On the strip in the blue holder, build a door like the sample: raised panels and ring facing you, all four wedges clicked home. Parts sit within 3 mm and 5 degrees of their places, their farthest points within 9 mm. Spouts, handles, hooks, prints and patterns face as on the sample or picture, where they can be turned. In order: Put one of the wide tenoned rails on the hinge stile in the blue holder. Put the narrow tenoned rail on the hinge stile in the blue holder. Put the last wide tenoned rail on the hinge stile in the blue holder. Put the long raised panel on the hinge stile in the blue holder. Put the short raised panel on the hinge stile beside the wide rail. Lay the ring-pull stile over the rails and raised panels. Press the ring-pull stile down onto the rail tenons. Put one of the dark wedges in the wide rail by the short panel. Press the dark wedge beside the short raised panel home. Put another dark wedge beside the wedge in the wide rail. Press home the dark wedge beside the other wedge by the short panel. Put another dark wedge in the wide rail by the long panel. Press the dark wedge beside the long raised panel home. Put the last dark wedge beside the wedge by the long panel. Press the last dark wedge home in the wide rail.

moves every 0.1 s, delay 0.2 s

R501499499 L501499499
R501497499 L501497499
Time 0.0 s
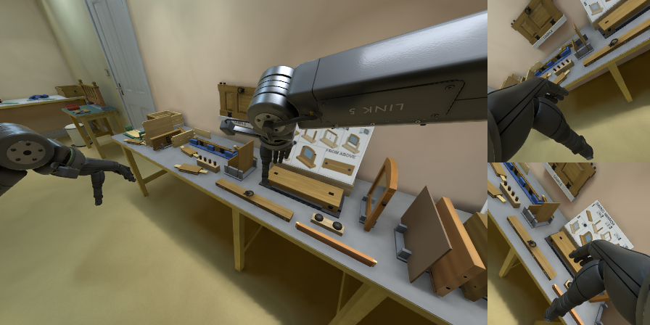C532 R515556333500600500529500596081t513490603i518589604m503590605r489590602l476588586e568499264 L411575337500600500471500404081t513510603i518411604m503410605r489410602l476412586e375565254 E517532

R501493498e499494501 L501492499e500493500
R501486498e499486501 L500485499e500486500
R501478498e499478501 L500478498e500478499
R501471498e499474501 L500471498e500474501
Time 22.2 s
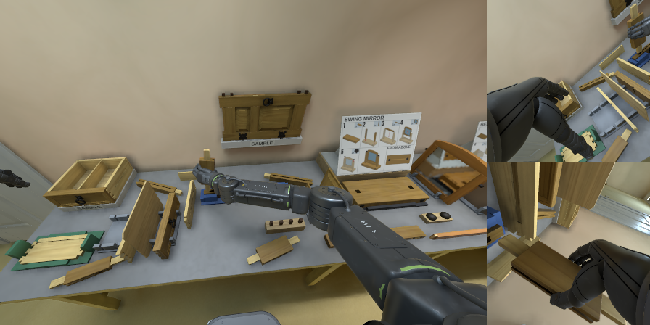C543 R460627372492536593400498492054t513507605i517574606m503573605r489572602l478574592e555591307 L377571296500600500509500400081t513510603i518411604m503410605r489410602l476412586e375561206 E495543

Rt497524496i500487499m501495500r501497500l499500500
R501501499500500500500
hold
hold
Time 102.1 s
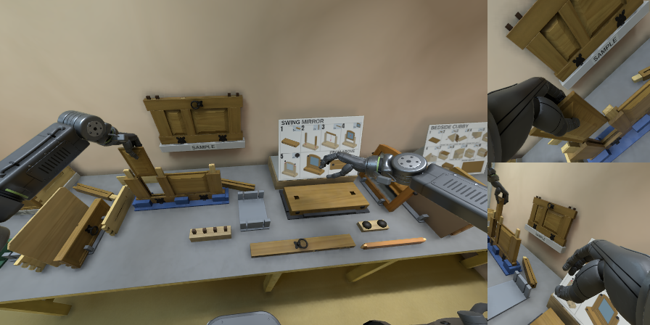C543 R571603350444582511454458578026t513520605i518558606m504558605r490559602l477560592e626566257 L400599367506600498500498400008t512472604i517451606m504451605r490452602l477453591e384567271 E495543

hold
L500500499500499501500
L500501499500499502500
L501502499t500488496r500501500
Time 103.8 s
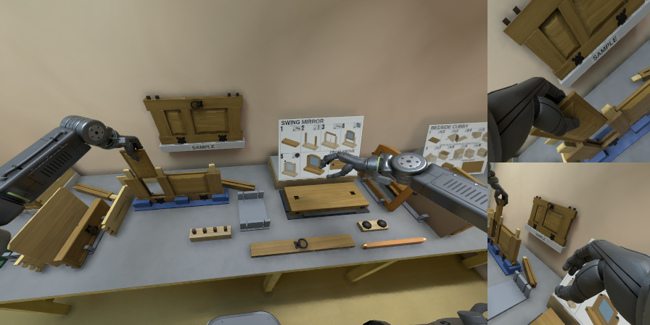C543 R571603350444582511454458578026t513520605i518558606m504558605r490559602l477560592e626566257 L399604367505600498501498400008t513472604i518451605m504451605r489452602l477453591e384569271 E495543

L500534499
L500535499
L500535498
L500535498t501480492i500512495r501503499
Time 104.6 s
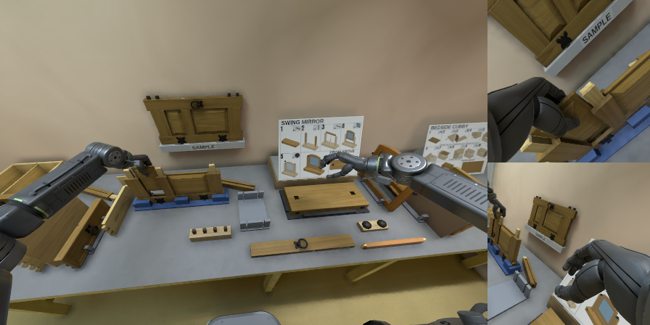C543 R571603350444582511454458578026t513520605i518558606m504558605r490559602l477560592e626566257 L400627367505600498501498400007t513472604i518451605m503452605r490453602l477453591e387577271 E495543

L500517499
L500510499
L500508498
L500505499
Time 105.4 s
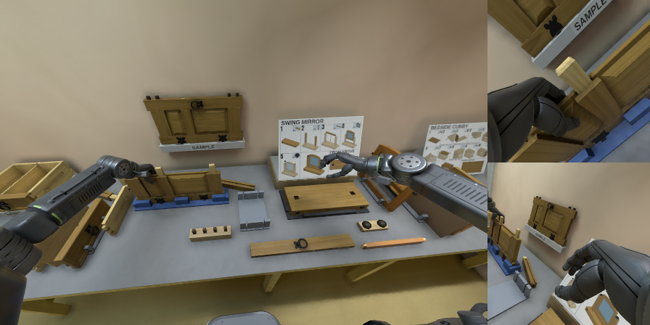C543 R571603350444582511454458578026t513520605i518558606m504558605r490559602l477560592e626566257 L400637367505600498501498400007t513472604i518451606m503452605r490453602l477453591e388581271 E495543

L500500499t500495499i500503499m500501500r500501500
L500499499t500501500i500499500m500499500r500499500l500499500
Lt500501500i500499500m500499500r500498500l500498500
Lt500501500i500498500m500498500r500498500l500497500
L499497499t500502500i500497500m500497500r500497500l500497500
L499487499t500505500i500494500m500494500r500493500l500494500
L499474499t500507500i500492500m500492500r500492500l499489500
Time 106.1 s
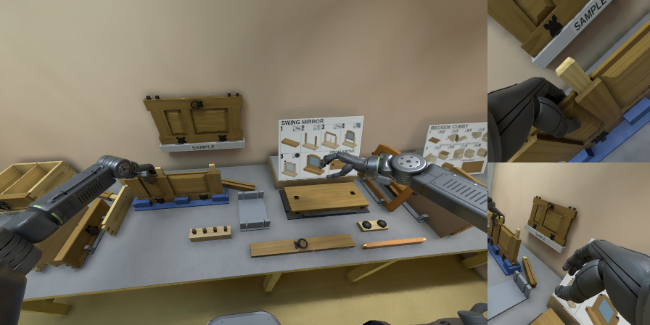C543 R571603350444582511454458578026t513520605i518558606m504558605r490559602l477560592e626566257 L400637367505600498501498400013t513475605i518449606m503450605r490451602l477451591e388581271 E495543

L500465498t500505500i500494500r500492500
L500461498t500502500l500494500
L500457498
L500454499l501499500e495481502
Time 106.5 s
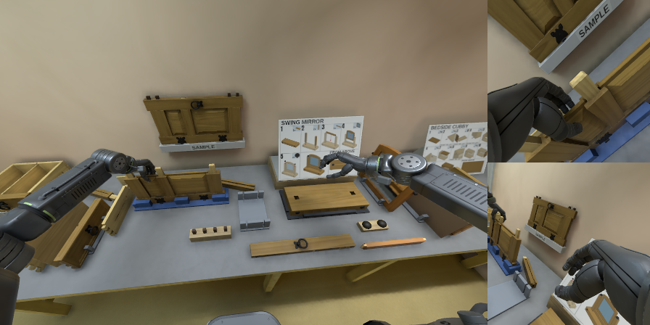C543 R571603350444582511454458578026t513520605i518558606m504558605r490559602l477560592e626566257 L400627367505600498502498400026t513480605i518441606m503442605r490442602l476440591e386577270 E495543

L500450499e495478502
L499451499e497481503
L500465499e499487503
hold
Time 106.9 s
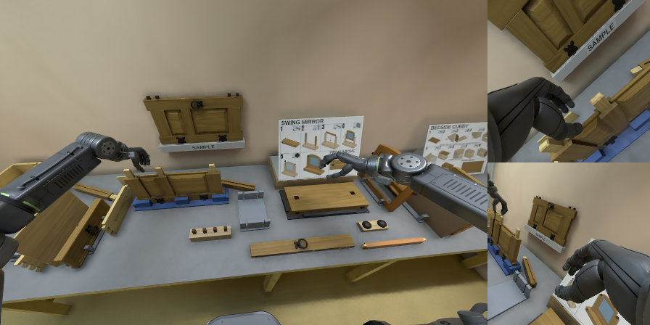C543 R571603350444582511454458578026t513520605i518558606m504558605r490559602l477560592e626566257 L400611367504600498501498400026t513480605i518441606m503442605r490441602l477439591e384571270 E495543

L500493499
hold
hold
hold
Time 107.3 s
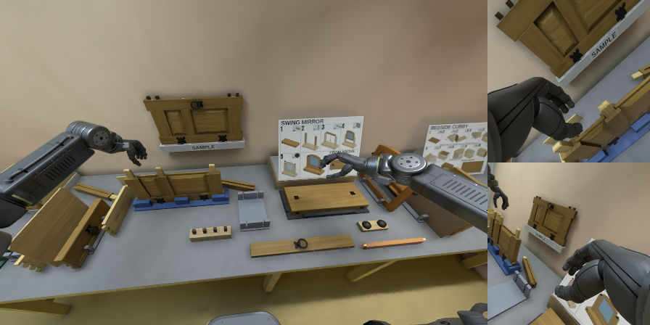C543 R571603350444582511454458578026t513520605i518558606m504558605r490559602l477560592e626566257 L399606367505600498501498400026t513480605i518441606m503442605r490441602l477439591e384569271 E495543

B500502500
B500509500
B500519500
B499529499
B499539499
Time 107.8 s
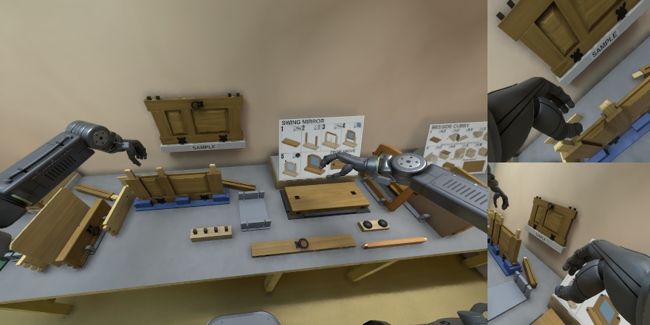C543 R571603350444582511454458578026t513520605i518558606m504558605r490559602l477560592e624566257 L399606367504600498501498400026t513480605i518441606m503442605r490441602l477439591e382569271 E495543

L496501498 B499547499
B500553500
B499558500
B499563499
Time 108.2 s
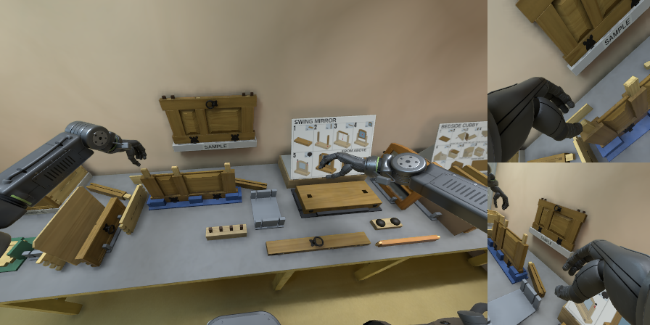C543 R571603350444582511454458578026t513520605i518558606m504558605r490559602l477560592e628566258 L399606367505600498502498400026t513480605i518441606m503442605r490441602l477439591e387569271 E495543

B499566499
B499566499
B499565499
B499564499
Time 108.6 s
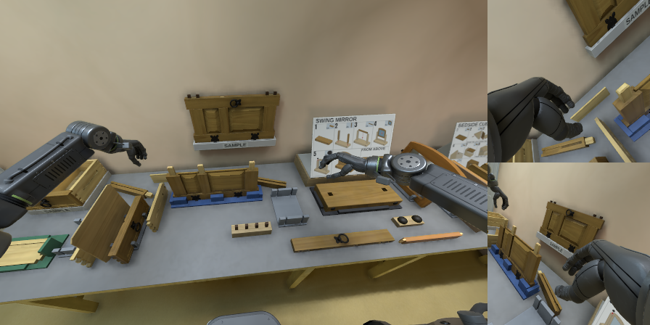C543 R571603350444582511454458578026t513520605i518558606m504558605r490559602l477560592e629566258 L399607367504600498501498400026t513480605i518441606m503442605r490441602l477439591e388569271 E495543

B499560499
B500554499
B500547500
B499540500
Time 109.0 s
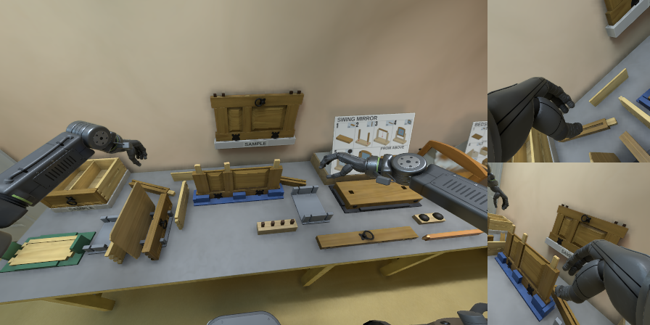C543 R572603350444582511454458578026t513520605i518558606m504558605r490559602l477560592e627566257 L400607367505600498501498400026t513480605i518441606m503442605r490441602l477439591e385569271 E495543

B499531500
B500522499
B500511500
hold
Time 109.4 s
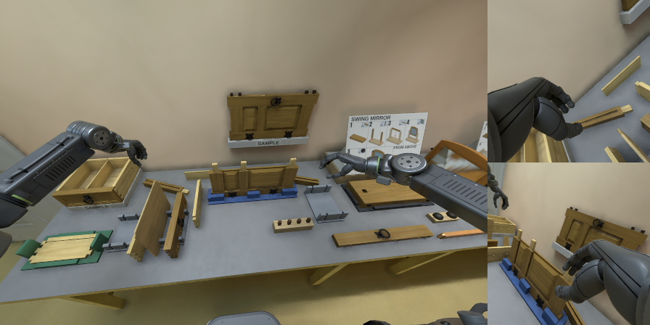C543 R572603350444582511454458578026t513520605i518558606m504558605r490559602l477560592e629566257 L400607367505600498501498400026t513480605i518441606m503442605r490441602l477439591e387569271 E495543

hold
hold
hold
hold
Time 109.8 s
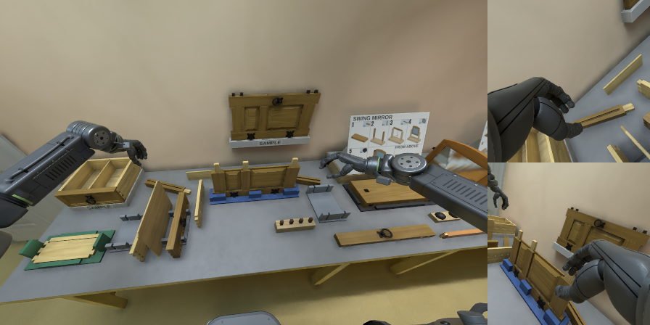C543 R571603350444582511454458578026t513520605i518558606m504558605r490559602l477560592e626566257 L400606367504600498501498400026t513480605i518441606m503442605r490441602l477439591e384569271 E495543

R512514499499503497500t500498500i500502500m500502500r500502500l500502500
R528530500497506495500t500493500i500508500m500508500r500508500l500508500
R541543501495508494500t500487500i500513500m500513500r500511500l500513500
R544546501495509493500t500484500i500516500m500515500r500513500l501513499
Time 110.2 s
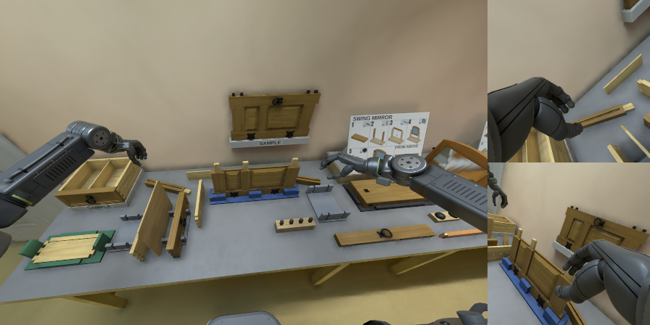C543 R575607350446584512455460580031t512518605i518561606m504561605r490561602l477563592e627566257 L400607367505600498501498400026t513480605i518441606m503442605r490441602l477439591e385569271 E495543

R544546501495509493500m500512500r500512500
R543546500495509492500l500504499
R544544498495509492500l500503499
R545543495495509492500
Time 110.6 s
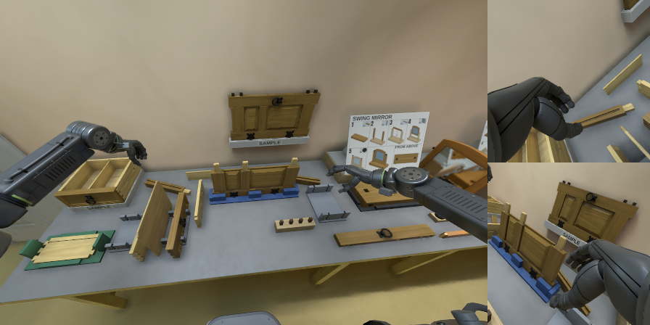C543 R590623351454588512461468587061t512503605i518576606m504576605r490576602l477576591e625571256 L400607367505600498501498400026t513480605i518441606m503442605r490441602l477439591e384569271 E495543

R548540490495510491500
R549537485495510491500
R550532479495510491500
R550528475495510492500e503494493
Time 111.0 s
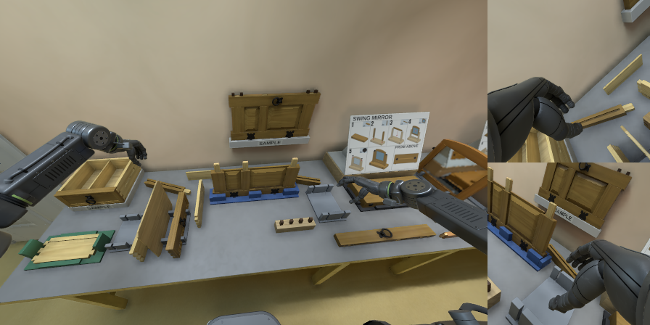C543 R607638349464593511469477592063t512502605i518577606m504577605r490577602l478577591e624574256 L400607367505600498501498400026t513480605i518441606m503442605r490441602l477439591e384569271 E495543

R550523470495510492500
R550520467495510491500e505490489
R550517464494509491500e504494486
R549517464494509492500e502500485
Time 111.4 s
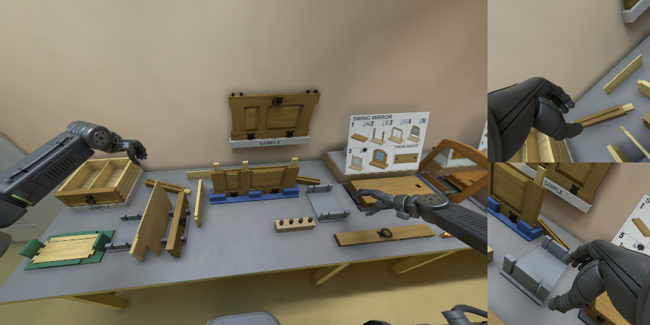C543 R624647340473596509478485596063t512502605i518577606m504577605r490577602l478577591e626572253 L400606367505600498501498400026t513480605i518441606m503442605r490441602l477439591e384569271 E495543

R547518464495509492500e501507485
R543521467496508493500e497516484
R532529475497506495500e492528491
R518534485498504497500e489535500
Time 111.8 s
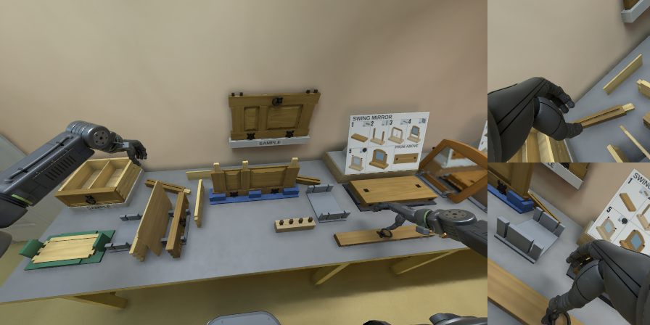C543 R641653329483598505487492599063t512502605i518577606m504577605r490577602l478577591e626574247 L399606367505600498501498400026t513480605i518441606m503442605r490441602l477439591e384569271 E495543

R506528494
hold
hold
hold
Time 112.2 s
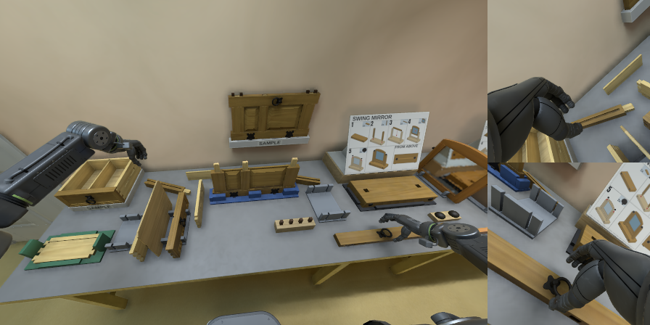C543 R646663325485599504490494599063t512502605i518577606m504577605r490577602l478577591e623582247 L399607367505600498501498400026t513480605i518441606m503442605r490441602l477439591e384569271 E495543

hold
R499499499
hold
hold
hold
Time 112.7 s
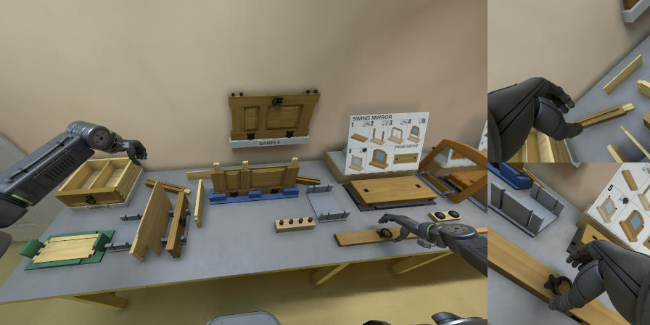C543 R646663325486599504490494599063t512502605i518577606m504577605r490577602l478577591e623583247 L399607367505600498501498400026t513480605i518441606m503442605r490441602l477439591e384569271 E495543

R499498499
hold
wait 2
R500509499
R500519499t500502500m500497500r500498500l499498501
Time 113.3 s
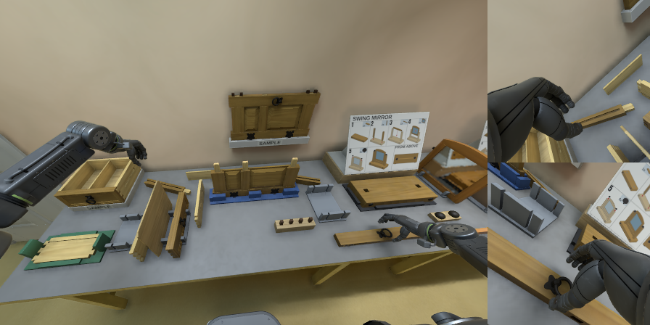C543 R646663325486599504490494599063t512502605i518577606m504577605r490577602l478577591e623583247 L400607367505600498501498400026t513480605i518441606m503442605r490441602l477439591e384569271 E495543

R500527499t500504500i500497500m500496500r500496500
R499526499t500507500i500495500m500493500r500493500l500496501
R499521499t500511500i500490500m500490500r500489500l500491500
R499514499t500511500i500491500m500490500r500490500l500491500
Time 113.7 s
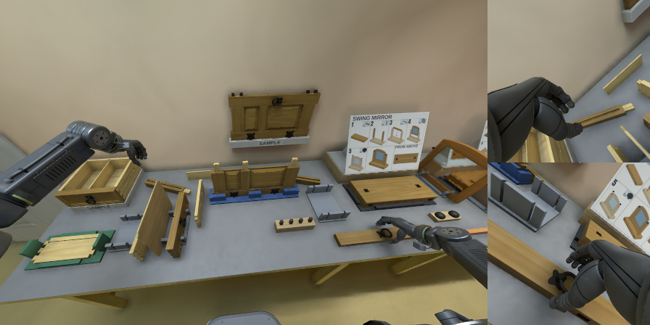C543 R646669325485599504490494599058t513504605i518575606m504574605r490575602l477575592e620588249 L399607367505600498501498400026t513480605i518441606m503442605r490441602l477439591e384569271 E495543

R499507499t500503500i500491500m500495500r500495500l500498499
Rt500498500i500499500m500501500r500501500l500503500
Rt501510499i500496499m500497499r500499499l500500499
Rt502523496i500491498m500494498r500497499l500499500
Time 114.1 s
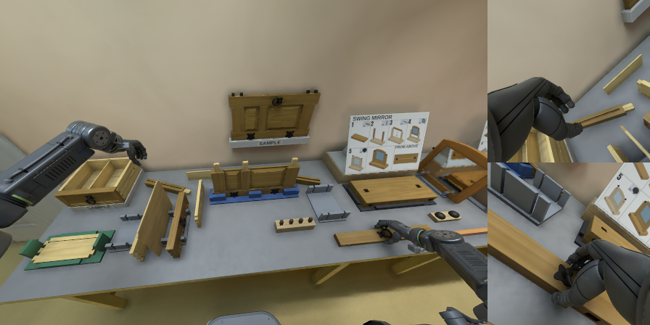C543 R646674325486599504490494599046t512508605i518566606m504567606r490567603l477569592e617594253 L400607367505600498501498400026t513480605i518441606m503442605r490441602l477439591e384569271 E495543

Rt502531493i499486497m500491498r500496499l500499500
Rt502529493l500497500
Rt502529492i499484497m500490498r500496500l500498500
R499499499500500500500i500484497
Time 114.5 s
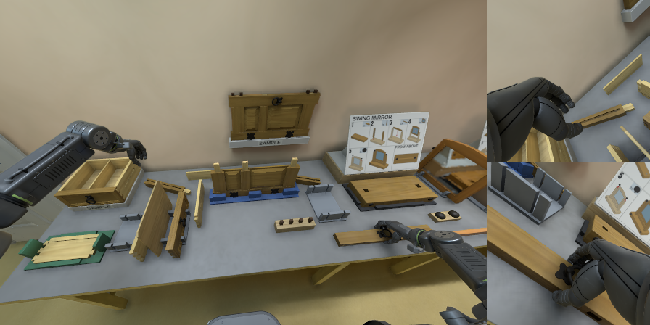C543 R646675325486599504490495599042t513512604i517566605m504566605r490567602l477568592e617594252 L400607367505600498501498400026t513480605i518441606m503442605r490441602l477439591e384569271 E495543

R500492499l500498500 L509492496500499499500
R500479499t501528493 L526479492501498498500
R500466499t500526494i500486498m500491499 L541467489501497496500
R499459498t499524495i500487498m500492499 L549460486501497496500
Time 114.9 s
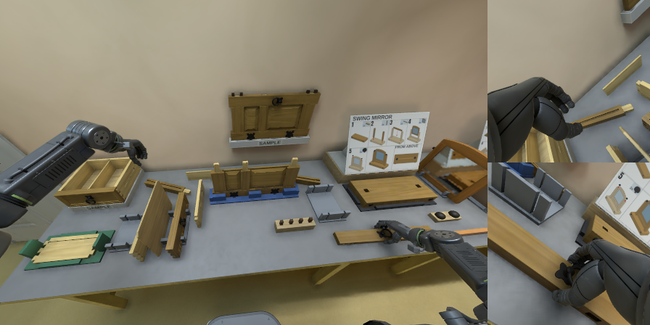C543 R646674325486599504490495599041t514512604i517566605m504565605r490566602l477567591e617593252 L401605367505600498502498400026t513480605i518441606m503442605r490441602l477439591e384569271 E495543

R490456500502498500500t499521496i500489499m500493499 L551458485501497495500
R476457502505494499500t499519497i500490499m500494499 L552459486501497495500e503480509
R459460504508490499500t499518497i500491499m500495499 L552459486501497495500t500505500i500495500m500495500r500495500l500495500e504469512
R446465505511487498500t498517497i500492499 L552459486501497495500t500508500i500493500m500492500r500492500l500492500e505463513
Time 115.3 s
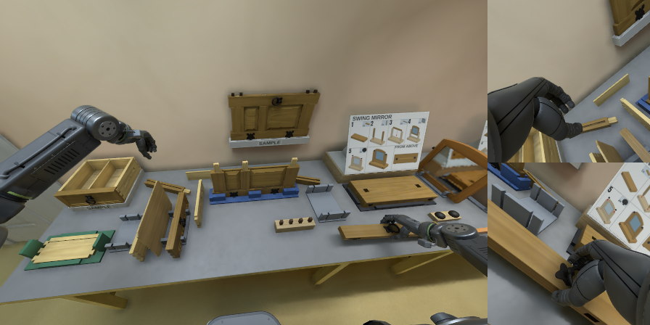C543 R644659325486599506488493599042t513511605i518565606m503565605r490566602l477566591e624579244 L420591362510599500506500400026t513480605i518441606m503442605r490441602l477439591e384565273 E495543

R439468506513485498500t499518497 L553463489500497495500t500507500l500494500
R437469506514485498500t499521496i500490499m500494499 L557469494500498495500l500496500e517461520
R437470506514484498500t499523495i500489498 L549479498500498497500l500499500e517464518
R437471506514484499500t499524495e496511482 L530488499
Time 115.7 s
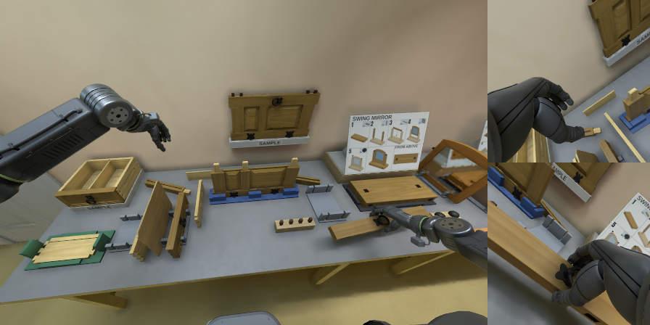C543 R625648328487598517472480594042t513511605i518565606m503565605r490565602l477566591e627573237 L439578359516599501510500400040t513487605i518434606m503434605r490433602l477432592e388554278 E495543

R437471506515484499500t499523495e496514486
R437470506515485498500
R436471506515484498500
R437471507515484498500
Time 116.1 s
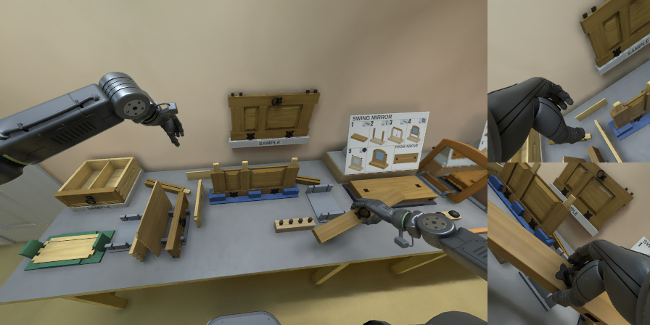C543 R606640331485595528457468585042t513511605i518565605m503565605r490565602l477566591e626574233 L447575359517599502511500401041t513488605i518434606m503434605r490433602l477432592e390547281 E495543

R438472508514483497500
R440473508514482495500e502496520
R442474508513482493500
R445475509513481492500
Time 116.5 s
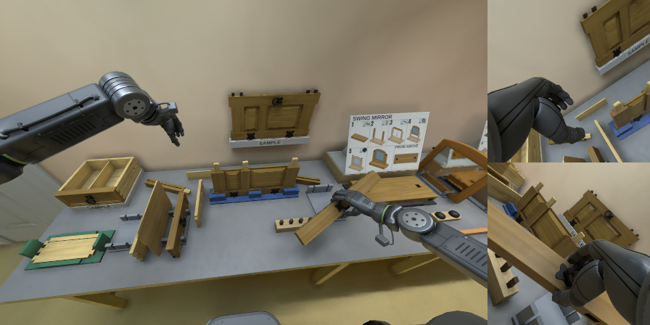C543 R582630334481589541439457566042t513511605i518565605m503565605r490565602l477566591e626575235 L447575359517599502511500401041t513488605i518434606m503434605r490433602l477432592e390547281 E495543

R450477509512481490500
R457480509511482489500
R464482509510483487500e498491533
R469484509509483486500
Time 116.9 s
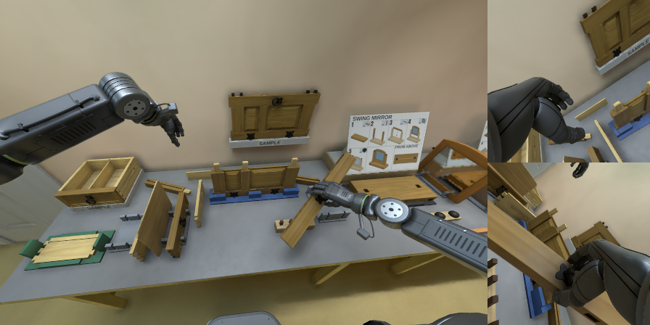C543 R564623337481585549422456545042t513511605i518565605m503565605r490565602l477566591e627569247 L447575359517599502511500401041t513488605i518434606m503434605r490433602l477432592e390547281 E495543

R472485510508483485500
R474487510507483484500
R475488510507484483500
R476489509507484483500
